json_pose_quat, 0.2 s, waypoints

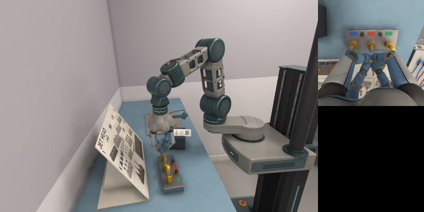R 502 140 148, 0 0 -100, 65 76 0, 7, tips 0 -12 157, 13 0 157, 0 13 157, -13 0 157. Base. Camera 521 764 568, -2 -94 -35, -100 5 -6
{"arm": {"position": [0.502, 0.140, 0.148], "rotation": [0.003, 0.346, 0.938, -0.001], "gripper": 0.007, "thumb": [0.000, -0.012, 0.157], "index": [0.013, 0.000, 0.157], "middle": [0.000, 0.013, 0.157], "ring": [-0.013, 0.000, 0.157]}, "base": [0.000, 0.000, 0.000]}

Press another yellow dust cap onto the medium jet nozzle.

{"arm": {"position": [0.492, 0.140, 0.141], "rotation": [0.000, 0.346, 0.938, 0.001], "gripper": 0.000, "thumb": [0.000, -0.003, 0.151], "index": [-0.002, 0.000, 0.148], "middle": [0.000, -0.002, 0.149], "ring": [0.001, 0.000, 0.149]}, "base": [0.000, 0.000, -0.001]}
